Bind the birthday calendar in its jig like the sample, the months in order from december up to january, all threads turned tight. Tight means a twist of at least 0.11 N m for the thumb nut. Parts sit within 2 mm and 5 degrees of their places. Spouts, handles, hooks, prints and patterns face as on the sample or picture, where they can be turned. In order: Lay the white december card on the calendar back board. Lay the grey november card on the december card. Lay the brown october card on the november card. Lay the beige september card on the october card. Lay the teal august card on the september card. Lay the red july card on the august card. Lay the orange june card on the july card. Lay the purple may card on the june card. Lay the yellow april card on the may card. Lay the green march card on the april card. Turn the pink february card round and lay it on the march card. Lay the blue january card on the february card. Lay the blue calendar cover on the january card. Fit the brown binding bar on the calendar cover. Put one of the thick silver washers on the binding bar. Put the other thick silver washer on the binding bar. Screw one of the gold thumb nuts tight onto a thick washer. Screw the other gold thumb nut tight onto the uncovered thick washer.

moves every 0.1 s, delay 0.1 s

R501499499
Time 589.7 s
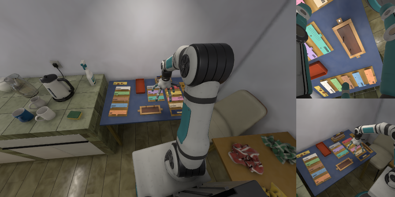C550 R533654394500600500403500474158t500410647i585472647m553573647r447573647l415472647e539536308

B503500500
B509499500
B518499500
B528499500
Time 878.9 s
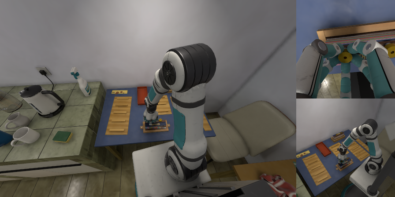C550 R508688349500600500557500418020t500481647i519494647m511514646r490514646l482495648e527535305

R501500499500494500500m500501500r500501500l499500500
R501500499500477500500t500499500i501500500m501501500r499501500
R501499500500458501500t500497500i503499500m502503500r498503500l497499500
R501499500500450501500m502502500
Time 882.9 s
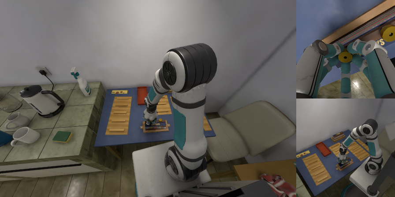C550 R508687350500600500517500401022t500480648i518494647m511515647r489515647l482494647e528535304

R502500499500503500500t500506497i495502497m497496497r502496497l505502497
R501500499500506500500t500510496i491503495m495493495r505493495l509503495
R501500499500524500500t500510496i491504495m495493495r506492495l510503494
R501499499500542500500r505492496
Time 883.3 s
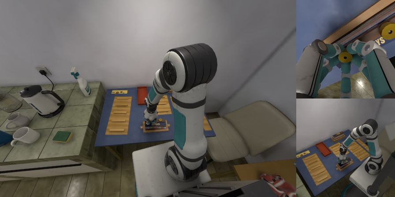C550 R508687350500600500499500400019t500482647i516494647m510514647r490515646l483495647e528535304

R501499499499551500500
R501499499499552500500r504491495l510501495
R501499499500552500500
R501499499500553500500
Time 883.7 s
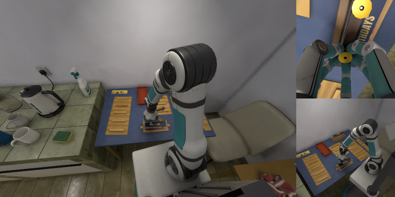C550 R508687349500600500437500422019t500482647i516494647m510514647r490515646l483495646e528535305

R502499499500553500500
R502500499500552500500
R501500499500552500500
R501499499500553500500
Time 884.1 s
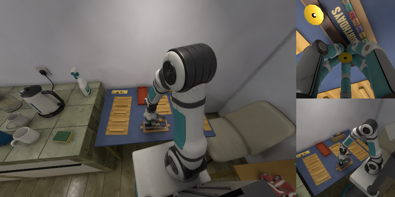C550 R508687350500600500400500500019t500482647i516494646m510514647r490515646l483495646e528535305

R501499499500553500500
R501499499500552500500
R501500499500552500500
R501500499500553500500t500508497i492504495m495492495r503491495
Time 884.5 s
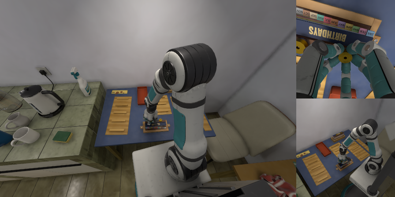C550 R508687350500600500429500571019t500482647i516494646m510514647r490515646l483495646e527535305

R502499499500553501500
R502499499500552501500
R501500499500552500500
R501500499500552500500
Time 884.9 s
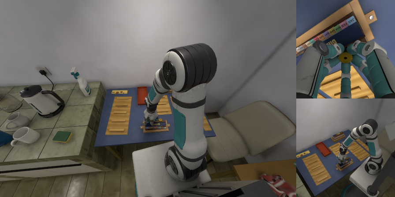C550 R508687350500600500500500600019t500482647i516495646m510514647r490515646l483495646e528535305

R501499499500553500500
R501499498500553500500
R501500499500552500500
R501500499500552500500
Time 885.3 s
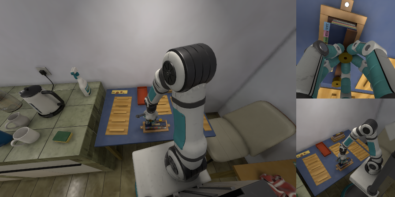C550 R508687350500600500564500577019t500482647i516495646m510515646r490515646l483495646e527535305

R501500499500553500500
R501500498500553500500
R501500498500552500500
R501500498500552500500
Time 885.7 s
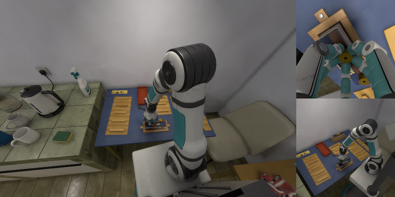C550 R508687350500600500600500509020t500482647i517495646m510515647r490515646l483495646e527535305

R501500498500553500500
R501500498500553500500
R501500498500552500500
R501500498500539500500
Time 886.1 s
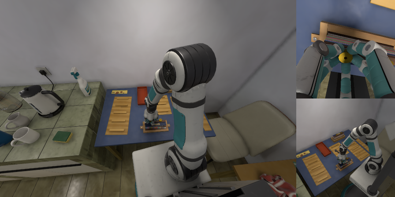C550 R508688350500600500576500435019t500482647i517495646m510514646r490515646l483495646e527535305

R501500498500518500500
hold
hold
R501499499500500500500
hold
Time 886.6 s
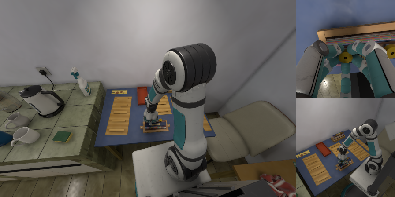C550 R508688350500600500557500418019t500482647i517495646m510514646r490515646l483495646e527535305

hold
hold
hold
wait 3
R501499499500499500500t500507496i492503496r502492496l508501496
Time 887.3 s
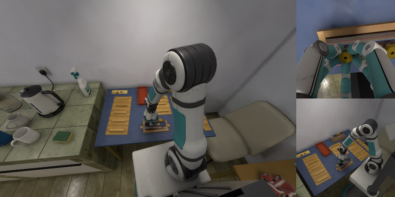C550 R508688350500600500557500418019t500482647i517495646m510514646r490515646l483495646e528535305

R501500498500497500500t500503499i497501499m498496498r501496499l504500499
R501500498500496500500t500500501i501500500m501500500r500501500l500501500
R501499499500494500500t500499500l499500500
R501500499500477500500m501501500r500501500
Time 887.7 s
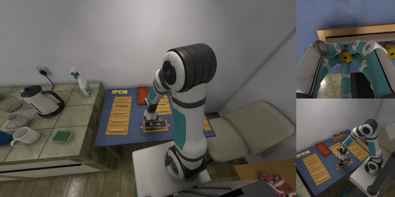C550 R508687350500600500562500422022t500480648i518494647m511515647r489515646l482494647e528535305

R501500499500459500500t500500499i500500499r499501500l499500500
R501499499500450500500t500499500i501499500m501501500r498502500l498500500
R501499499500449500500t500497500i503498500m502503500r498502500l496499500
R501499499500448500500m502502500r499501500l498499500
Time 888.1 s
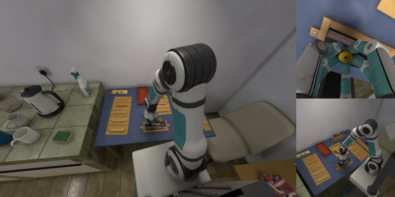C550 R508688349500600500595500469025t500479648i520495647m511516647r488517646l481494647e527535305

R501499499500448500500m501501500
R501499500500449500500t500499499i500499500
R501499500500449500500t500500499
R501499499500448500500r499501500
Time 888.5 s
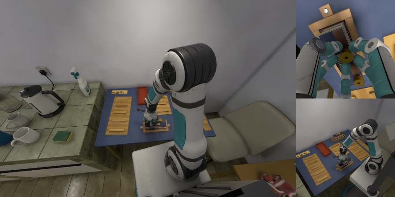C550 R508688349500600500589500545028t500477647i522493647m513518647r488517646l479493647e527535305

R501499499500448501500
R501499499500449501500i500501500
R501499500500449500500
R501499500500448500500
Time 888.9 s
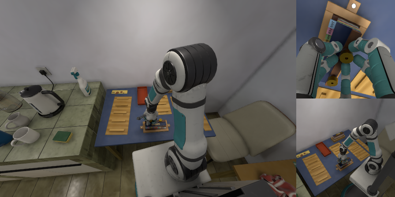C550 R508687349500600500533500595029t500477647i521493647m513518647r487518646l479493647e528535305

R501499499500448500500
R501499499500449500500
R501499499500449500500
R501500500500448500500
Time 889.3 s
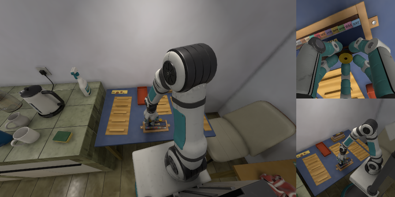C550 R508687349500600500457500590029t500477647i521493646m513518647r487518646l479493647e528535305

R501500500500448500500
R501499499500449500500
R501499499500449500500
R501499499501448500500
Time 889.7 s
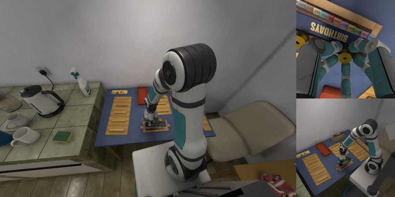C550 R508687349500600500406500534029t500477647i521493646m513518647r487518646l479493647e527535305

R501499499500448501500
R501499499500449500500
R501499500500449500500
R501499499500448500500l500501500
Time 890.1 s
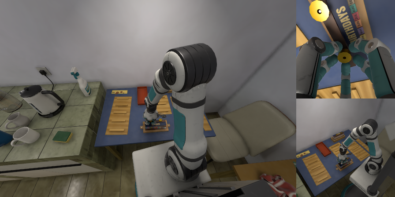C550 R508687349500600500409500459029t500477647i521493646m513518647r487518646l479493647e527535305

R501499499500449500500
R501499499500449501500
R501499500500448501500
R501499500501448500500
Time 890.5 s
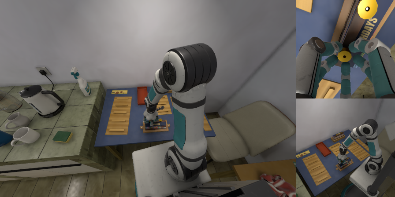C550 R508687349500600499464499407029t500477647i521493646m513518647r487518646l479493647e528535305

R501499499501452500500
R501499499500470500500
hold
hold
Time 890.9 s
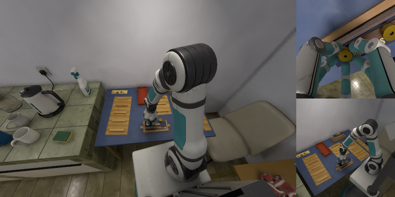C550 R508687349500600500519500402029t500477647i521493646m513518647r487518646l479493647e528535304

hold
Rt500504500i497501500m498497500r501498500l504501500
R501500499500502500500t500505500i495501500m497496500r502497500l505502500
R501500499500503500500t500505500i495501500m497495500l505502500
R501499499500503500500t500500499i499500500m497495500r502497501l506502500
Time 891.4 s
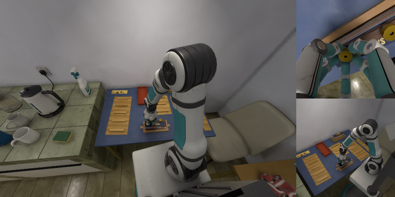C550 R508687349500600500517500401023t500480647i519494647m511515647r488516646l482495647e527535305

R501499499500503501500t500500499m500499499r502497500l501500499
R501500499500506501500i500500499r503496500
R501500499500523500500r503495500
R501499499500542500500r503496500
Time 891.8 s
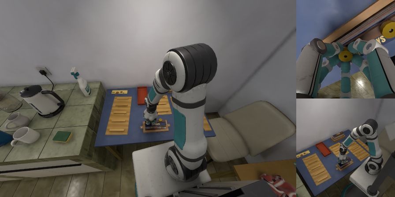C550 R508687349500600500500500400021t500479647i520493647m512515647r491513647l482495647e528535305

R502499499500551500500t500503499i495502498m496496498r502497498l505501498
R502500499500552500500t500507497i490503496m494493496r504494495l510502496
R502500499500552500500t500508496i490503495m494492495r505493494l511503495
R502499499500553500500
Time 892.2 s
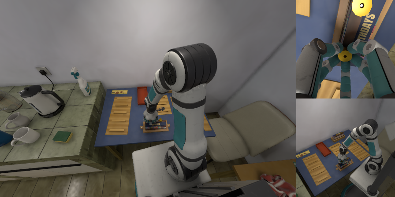C550 R508687349500600500430500429018t500480647i518494646m509514646r491512646l483495647e528535304

R502499498499553500500m496493496
R502499498499552500500i492502496l510501495
R502500498500552500500
R502500498500553500500
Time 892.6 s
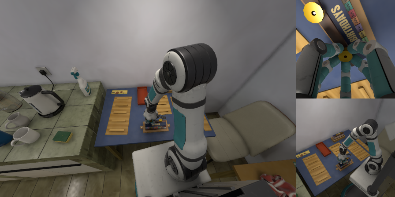C550 R508687349500600500401500490018t500480646i518494646m509514646r491512646l483496647e528535304

R502500498499553500500
R501500498499552500500
R501501498499552500500m497492496
R501501498500553500500
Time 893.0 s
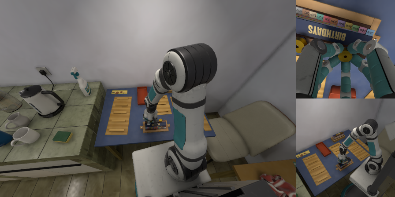C550 R508687350500600500429500570018t500480646i518494646m509514646r491512646l483496647e527535304

R501500497500553500500
R500500497500552500500
R500501497499552500500
R500501498499553501500
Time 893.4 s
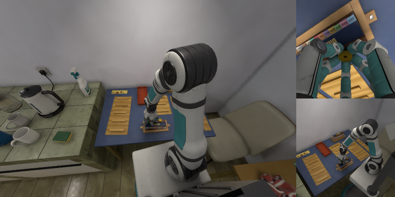C550 R508687350500600500490500600018t500480646i518494646m510513646r492512646l483496647e527535304

R501501498500553500500
R500500498500552500500
R500500498500552500500i491502496r503492496l510500495
R500500498500553500500
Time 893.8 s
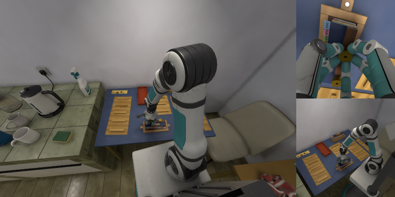C550 R508687349500600500564500577018t500481646i518494646m510514646r492513646l483496646e527535304

R500500498500553500500
R500500499500552501500
R500500499500552501500
R500500499500553500500
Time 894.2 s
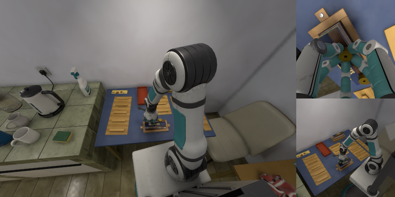C550 R508687349500600500600500509018t500480646i518494646m510514646r492512646l484495646e527535305

R500499499500553500500
R500499499500552500500
R500499500500552500500
R501499500500539500500
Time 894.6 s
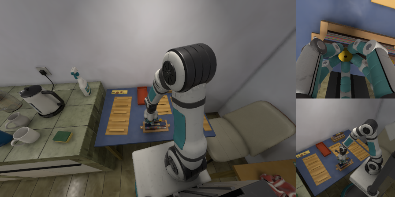C550 R508688349500600500577500436018t500480646i518494647m510513646r492512646l484495646e527535305

R501499499500518500500
R501499499
hold
Ri491502496m497492496r503494496l509501496
R501499499500499501500t500503498i496501498m499496498r501497498l504500498
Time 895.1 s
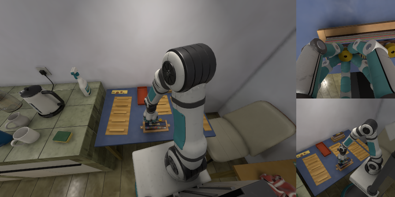C550 R508688349500600500558500418018t500480646i519494647m510513646r492512646l484495646e527535305

R501499499500498501500t500499500i499500500m499500500r499500500l500499500
R501499500500497500500i501500500m500501500l499500500
R501500500500497500500m501501500r500501500
R501500499500484500500t500499500i501500500r500501500l499500500
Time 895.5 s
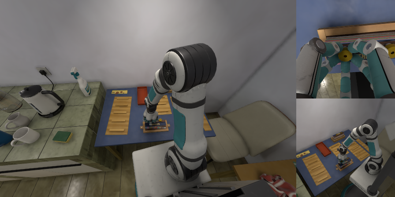C550 R508687349500600500560500420021t500479647i520494647m510515646r490513646l482495647e527535305

R501499499500464500500t500498500i502499500m502501500r499501500
R501499500500451500500r499501500l499499500
R501499500500447500500
R501500499500447500500t500501500
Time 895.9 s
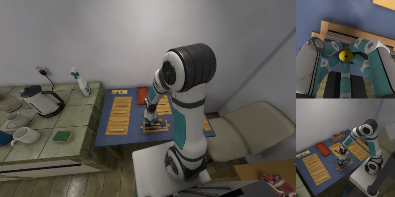C550 R508688349500600500593500464024t500477647i522493647m512516646r489514646l481494647e527535305

R501499499500447501500i499500500
R501499500500447501500
R502499500500447500500
R501500500500447500500m499499499
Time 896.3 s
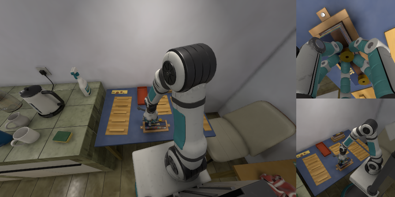C550 R508688349500600500595500532025t500478647i521493647m513517647r489514646l481494647e527535305

R501500500500447500500
R501499499500447500500
R501499499500447500500m500498499
R501499499500447501500
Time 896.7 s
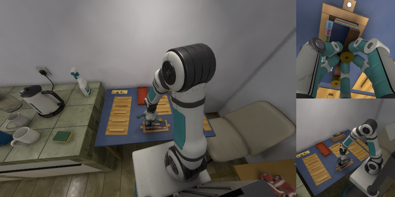C550 R508688349500600500543500590025t500478647i521493647m512517646r488514647l481494647e527535305

R500499499500447501500m500497499r502500499
R501499499500447500500r503500499
R501499499500446500500m500497499
R501500499500446500500m500497499r504500499
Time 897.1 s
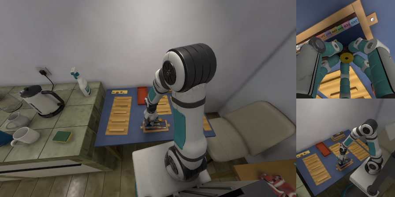C550 R508688349500600500465500594026t500478647i521493647m512517646r487515647l481494647e527535305

R501500499500447500500m500497499r504499498
R501499499500447500500r503499498
R501499499500447500500
R501499499500447500500r503499499
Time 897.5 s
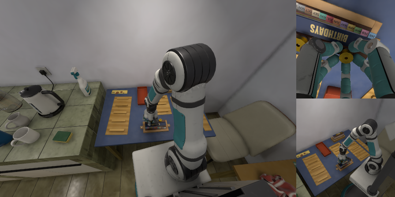C550 R508688350500600500405500531024t500478647i521493647m513515646r490515646l481494647e527535305

R501499499500447500500m499498500
R502499499500461501500m499499500
R501499499500482501500m500501501
Rm500502500r502498499
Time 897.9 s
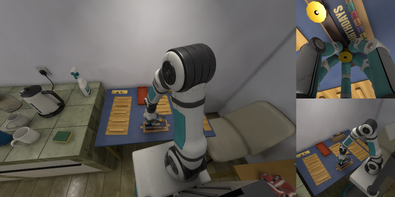C550 R508687350500600499405499468023t500478647i521493647m512514646r490515646l481494647e528535305

hold
R502500499i499500500m500501501r500499500l501500500
Rt500504500i496501500m498498501r499501501l504502500
R502499499500502500500t500505500i495502500l505502500
R501499499500503500500t500505500i494502499m496496499l501500499
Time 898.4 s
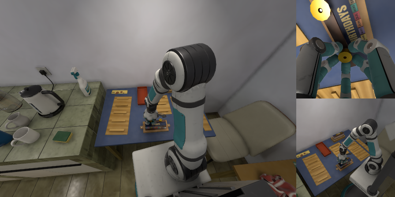C550 R508688350500600500406499467023t500480647i519494647m511515647r489516647l482494647e528535305

R501499499500503500500t500500499i499501500m496495500r499500500
R501500499500502500500t500503498i495502497m498497498r502496498l507502497
R501500499501503500500t500506497i491503495m496494495r505492496l512503495
R501499500501516500500i493502497m497495496r504494497l511503496
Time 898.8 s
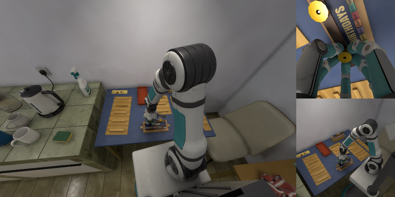C550 R508688349500600499405500470021t500481647i517494647m510513648r489516647l481494647e527535305

R501499500500535500500t500505498i493502497m496495497
R501499499500547500500l510501496
R501499499500551500500i492503496r503494497
R501499499500552500500t500506497i491503495m494494495r504493496l512501494
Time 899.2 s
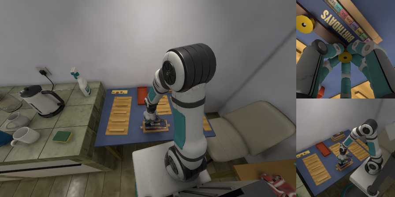C550 R508688350500600500403500524019t500482646i517494647m510513647r490515646l482496648e527535305

R501500499500552500500t500507497i490503495m493493495r504492496
R501500499500551501500
R502499499500551501500t500506497
R502499499500552500500
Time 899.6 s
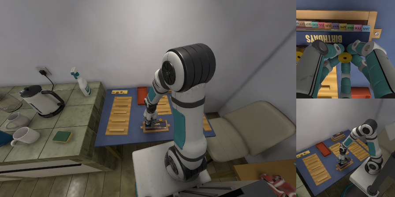C550 R508688350500600500439500579019t500482646i517495647m510513646r490515646l482495647e527535305

R501499499499552500500
R501500499500551501500
R501500499500551500500
R501499498500552500500
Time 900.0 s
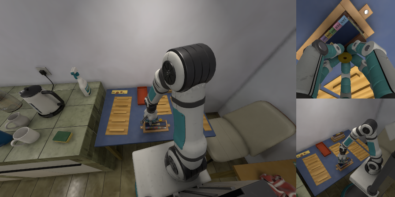C550 R508688350500600500512500599019t500482646i517495647m510513647r490515646l482496647e527535305

R501499498500552500500
R501500498500551500500
R501500499500551500500
R501500499500552501500
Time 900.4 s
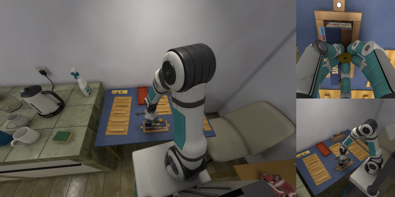C550 R508688350500600500584500555019t500482646i517495647m510513647r490515646l483496647e527535305

R501500498500552501500
R501500498500551500500
R500500498500551500500
R500500499500551500500
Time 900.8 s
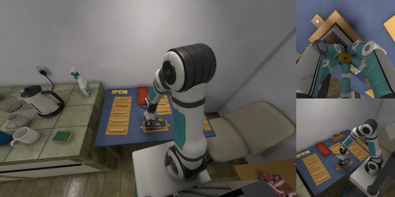C550 R508688350500600500598500481019t500482646i517495647m510513647r490515646l483496647e527535305

R501499499500538500500m492494495l512500495
R501499499500518500500
Ri491505495m490495495l513497495
hold
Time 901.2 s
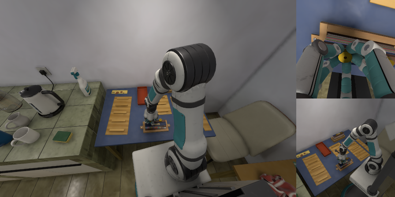C550 R508688350500600500580500441019t500482646i517493647m512512647r492515646l483497647e527535305

hold
R501500499500505500500t500508496i489506493m488494494r503490495l515497493
R501500499500512500500i489507493l516496493
R501500499500516500500
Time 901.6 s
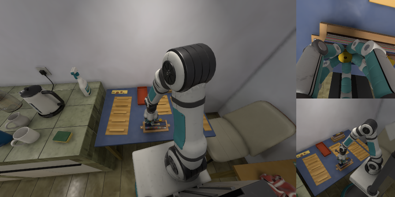C550 R508688350500600500579500438018t500482646i517493647m512512647r492515646l483497647e527535305

R501500499500517500500m487495494r502490495
R501500499500513500500l516496493
hold
R501500499500502500500
